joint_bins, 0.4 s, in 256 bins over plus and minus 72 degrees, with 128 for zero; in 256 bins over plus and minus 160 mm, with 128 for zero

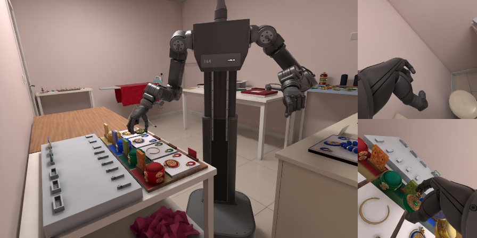R joints -26 13 15 128 -5 -74 38, 338 -374 83, 2 -2 -100, 74 -67 3, 57, tips 13 5 104, 20 75 105, 5 76 105, -8 34 53, -18 33 49. L joints -11 43 -10 131 13 -51 31, 454 231 183, 37 -6 -93, -91 16 -37, 32, tips 13 -9 91, 13 -70 92, 6 -37 62, -8 -34 55, -18 -33 49. Torso joints 873. Base. Camera 1180 -4 378, -94 -20 -27, -19 98 -5

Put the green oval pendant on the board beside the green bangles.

131 131 108 115 114 133 148 133 128 128 128 128 128 128 128 128 128 128 128 128 128 128 128 128 128 128 128 128 128 128 99 128 128 128 128 128 128 128 128 128 128 128 128 128 128 128 128 128 128 128
